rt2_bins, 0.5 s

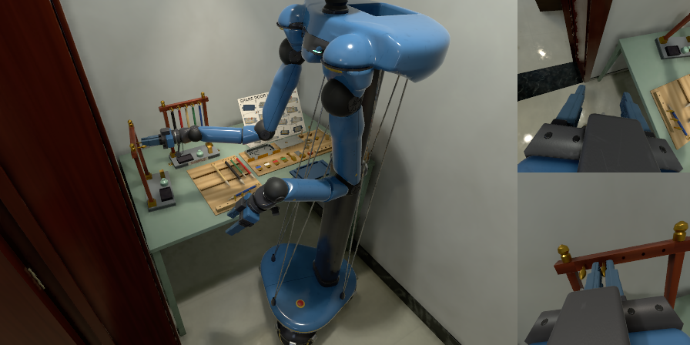R 722 -286 1126, 100 10 1, 10 -100 0, 11. L 421 222 1063, 62 -23 -75, -23 -97 11, 62. Base. Camera 490 962 1851, -17 -77 -61, -97 23 -1

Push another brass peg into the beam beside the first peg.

0 123 127 127 128 123 128 228 128 128 128 128 128 128 89 128 128 128
